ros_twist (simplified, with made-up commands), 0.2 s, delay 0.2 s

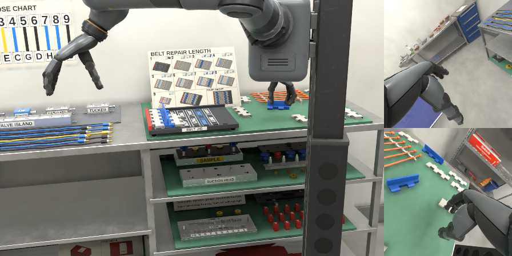R 37 -445 97, 10 1 -99, -94 -34 -10, 49, tips 17 14 123, 26 79 124, 6 80 124, -16 80 121. L 542 404 351, 0 0 -100, -92 -39 0, 96, tips 17 13 122, 29 -106 123, 6 -107 125, -18 -107 121. Base. Camera 38 1457 598, 19 -93 -31, -98 -18 -3

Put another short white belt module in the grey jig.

right_twist: {linear: {x: -0.169, y: -0.050, z: -0.039}, angular: {x: -0.06, y: 0.18, z: 0.02}}
right_gripper: {position: 0.049}
right_thumb: {thumb_x: 0.000, thumb_y: 0.000, thumb_z: 0.000}
right_index: {index_x: 0.000, index_y: 0.000, index_z: 0.000}
right_middle: {middle_x: 0.000, middle_y: 0.000, middle_z: 0.000}
right_ring: {ring_x: 0.000, ring_y: 0.000, ring_z: 0.000}
left_twist: {linear: {x: 0.000, y: 0.000, z: 0.000}, angular: {x: 0.00, y: 0.00, z: 0.00}}
left_gripper: {position: 0.096}
left_thumb: {thumb_x: 0.000, thumb_y: 0.000, thumb_z: 0.000}
left_index: {index_x: 0.000, index_y: 0.000, index_z: 0.000}
left_middle: {middle_x: 0.000, middle_y: 0.000, middle_z: 0.000}
left_ring: {ring_x: 0.000, ring_y: 0.000, ring_z: 0.000}
cmd_vel: {linear: {x: 0.000, y: 0.000}, angular: {z: 0.00}}
